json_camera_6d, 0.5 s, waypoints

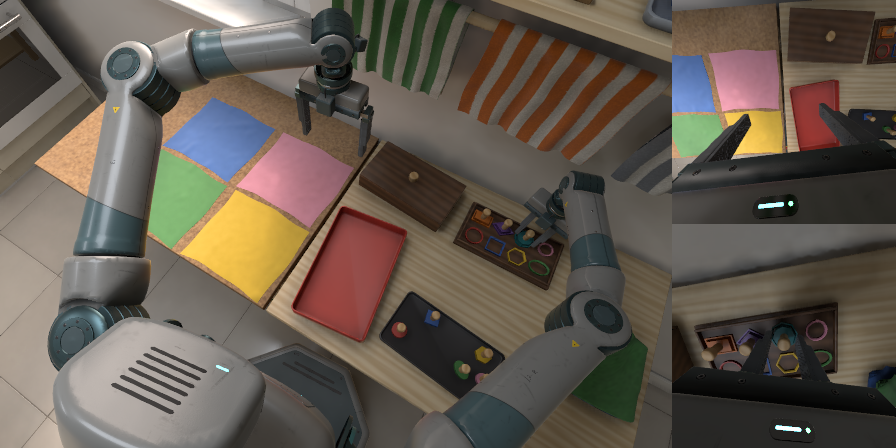R 545 33 1064, 1 43 90, 66 68 -33, 44. L -4 -193 850, 0 43 90, 90 40 -19, 128. Base. Camera 1779, -1 -43 -90
{"right": {"position": [0.545, 0.033, 1.064], "rotation": [0.751, -0.598, 0.280, 0.661, 0.676, -0.327], "gripper": 0.044}, "left": {"position": [-0.004, -0.193, 0.850], "rotation": [0.440, -0.810, 0.388, 0.898, 0.395, -0.192], "gripper": 0.128}, "base": [0.000, 0.000, 0.000]}

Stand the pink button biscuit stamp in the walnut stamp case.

{"right": {"position": [0.527, 0.039, 0.996], "rotation": [0.756, -0.593, 0.277, 0.654, 0.681, -0.330], "gripper": 0.044}, "left": {"position": [-0.004, -0.193, 0.850], "rotation": [0.440, -0.811, 0.387, 0.898, 0.395, -0.193], "gripper": 0.128}, "base": [0.000, 0.000, 0.000]}
